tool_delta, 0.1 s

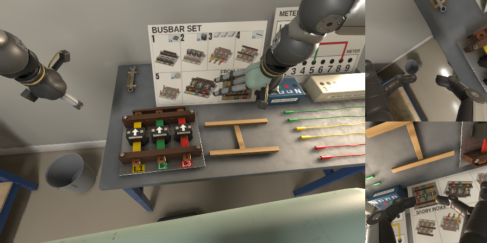R 206 421 394, -3 94 34, -99 -7 11, 35, tips 0 -28 129, 23 102 129, 0 25 130, -23 103 129. L -350 420 365, -9 94 33, 85 24 -47, 35, tips 0 27 129, 23 -103 129, 0 -25 130, -23 -101 131. Base. Head -9 56. Camera 592, 0 83 56, 100 0 0

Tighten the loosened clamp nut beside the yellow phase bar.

done
